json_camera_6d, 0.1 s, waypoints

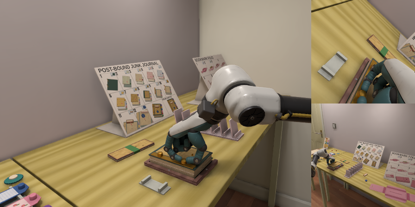R 72 148 527, 5 97 24, -84 -9 54, 3, tips 18 34 106, 20 58 108, 6 44 64, -10 41 57, -22 41 52. Base. Camera 1092, -5 -97 -25
{"arm": {"position": [0.072, 0.148, 0.527], "rotation": [-0.540, 0.228, -0.810, -0.840, -0.089, 0.535], "gripper": 0.003, "thumb": [0.018, 0.034, 0.106], "index": [0.020, 0.058, 0.108], "middle": [0.006, 0.044, 0.064], "ring": [-0.010, 0.041, 0.057], "little": [-0.022, 0.041, 0.052]}, "base": [0.000, 0.000, 0.000]}

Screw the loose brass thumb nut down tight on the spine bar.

{"arm": {"position": [0.071, 0.148, 0.527], "rotation": [-0.878, 0.166, -0.449, -0.475, -0.195, 0.858], "gripper": 0.000, "thumb": [0.018, 0.040, 0.103], "index": [0.020, 0.051, 0.104], "middle": [0.006, 0.044, 0.064], "ring": [-0.010, 0.041, 0.057], "little": [-0.021, 0.041, 0.052]}, "base": [0.000, 0.000, 0.000]}
